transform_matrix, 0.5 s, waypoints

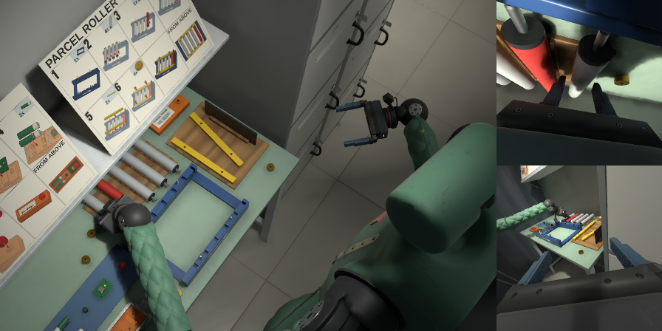R 422 -385 198, 64 75 -19, 76 -65 -2, 110. L 809 258 36, 66 7 -75, -10 99 0, 50. Base. Camera 129 505 1742, 25 -35 -90, -75 -66 5
right matrix: 0.136 0.757 0.639 0.422 0.134 -0.653 0.745 -0.385 0.982 -0.016 -0.190 0.198; gripper: 0.110
left matrix: -0.742 -0.105 0.662 0.809 -0.076 0.994 0.073 0.258 -0.666 0.004 -0.746 0.036; gripper: 0.050
base: 0.000 0.000 0.000

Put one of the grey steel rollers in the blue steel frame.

right matrix: 0.136 0.757 0.639 0.422 0.132 -0.653 0.746 -0.385 0.982 -0.017 -0.188 0.198
left matrix: -0.742 -0.114 0.661 0.813 -0.083 0.993 0.079 0.258 -0.665 0.004 -0.747 0.031; gripper: 0.010
